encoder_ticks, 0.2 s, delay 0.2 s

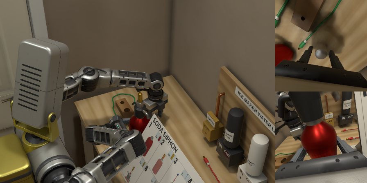R joints 88 -20 -121 85 -158 99 124, 477 128 127, 97 -6 -24, -6 -100 0, 92. L joints 85 21 -101 41 97 -78 -55, 605 232 44, 0 0 -100, 97 26 0, 56. Torso joints 389. Base. Camera -150 -1076 1450, 35 69 -64, 89 -46 -1
3044,1823,675,3017,250,3175,3459,92,3011,2283,894,2511,3151,1165,1419,56,389,0,0,2048

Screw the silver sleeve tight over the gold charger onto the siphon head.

3044,1823,675,3017,250,3174,3459,81,3011,2283,894,2511,3151,1165,1419,0,389,0,0,2048
